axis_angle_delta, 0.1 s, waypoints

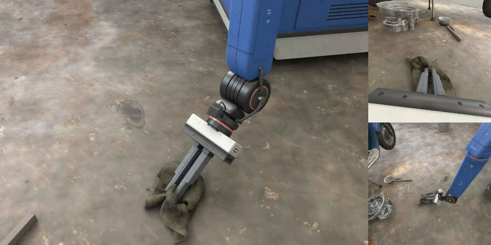R 679 718 27, 65 45 -62, 57 -82 1, 10. Camera 739 1234 709, -11 -73 -67, -99 15 0

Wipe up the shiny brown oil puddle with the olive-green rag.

position: -0.3 -0.1 -0.3; rotation: -0.36 0.63 0.69 0.7; gripper: 0.7
